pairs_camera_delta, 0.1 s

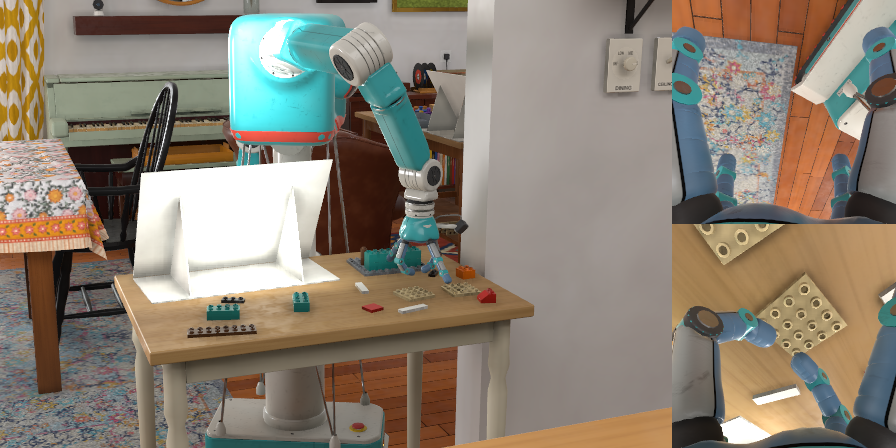R 172 105 1961, -1 97 23, -83 12 -55, 20, tips 0 -17 111, 95 0 110, 0 17 111, -96 0 108. L -208 215 2841, 7 98 19, 95 0 -32, 126, tips 0 73 123, 73 0 123, 0 -73 123, -73 0 123. Base. Camera 1339, 0 -97 -23

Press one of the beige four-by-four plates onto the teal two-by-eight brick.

R: position x=+0 y=+7 z=-12 rotation rx=+0.0 ry=+1.4 rz=+0.3 grip=-1 thumb thumb_x=+0 thumb_y=-1 thumb_z=+0 index index_x=+2 index_y=+0 index_z=-2 middle middle_x=+0 middle_y=+0 middle_z=+0 ring ring_x=+1 ring_y=+0 ring_z=+1 | L: position x=+0 y=+0 z=+0 rotation rx=+0.0 ry=+0.0 rz=+0.1 | base forward=+0 left=+0 turn_left=+0.0
